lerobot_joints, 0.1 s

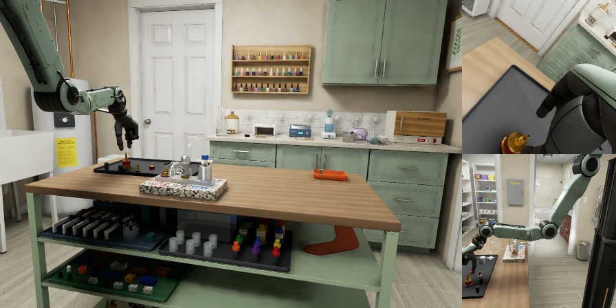R joints -20 23 75 -4 -61 7, 698 237 934, 0 1 -100, 97 25 0, 30, tips 19 22 148, 20 90 150, 8 52 89, -13 49 80. Torso joints 796. Base. Camera -340 -804 1143, 89 42 -17, 43 -90 2
{"j1.pos": -20.3, "j2.pos": 23.1, "j3.pos": 75.1, "j4.pos": -3.8, "j5.pos": -61.3, "j6.pos": 6.9, "grip.pos": 26, "thumb_x.pos": 19.2, "thumb_y.pos": 22.5, "thumb_z.pos": 148.3, "index_x.pos": 19.7, "index_y.pos": 90.2, "index_z.pos": 149.9, "middle_x.pos": 7.6, "middle_y.pos": 52.5, "middle_z.pos": 89.2, "ring_x.pos": -13.3, "ring_y.pos": 48.6, "ring_z.pos": 79.6, "t1.pos": 796.4, "forward.pos": 0.0, "left.pos": 0.0, "turn_left.pos": 0.0}

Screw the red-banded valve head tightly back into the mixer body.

{"j1.pos": -20.1, "j2.pos": 23.0, "j3.pos": 75.2, "j4.pos": -3.4, "j5.pos": -61.4, "j6.pos": 6.1, "grip.pos": 26, "thumb_x.pos": 19.5, "thumb_y.pos": 23.0, "thumb_z.pos": 148.3, "index_x.pos": 19.6, "index_y.pos": 89.8, "index_z.pos": 149.9, "middle_x.pos": 7.4, "middle_y.pos": 52.9, "middle_z.pos": 89.4, "ring_x.pos": -13.3, "ring_y.pos": 48.7, "ring_z.pos": 78.8, "t1.pos": 796.4, "forward.pos": 0.1, "left.pos": 0.0, "turn_left.pos": 0.0}
